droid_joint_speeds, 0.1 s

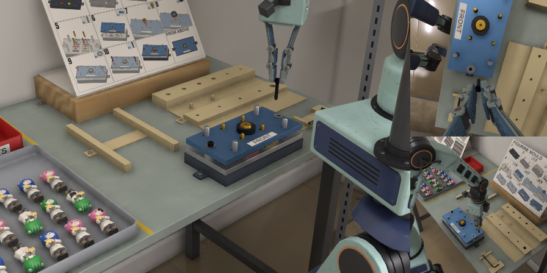R joints 27 17 36 130 -18 36 -110, 386 37 957, 1 0 -100, 73 68 1, 10. Torso joints 386. Base. Camera -579 741 1436, 77 -42 -48, -47 -88 2

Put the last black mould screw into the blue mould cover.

[0.01, -0.08, 0.10, 0.27, -0.07, -0.20, -0.27, 1.00, 0.000, 0.000, 0.000, 0.00]
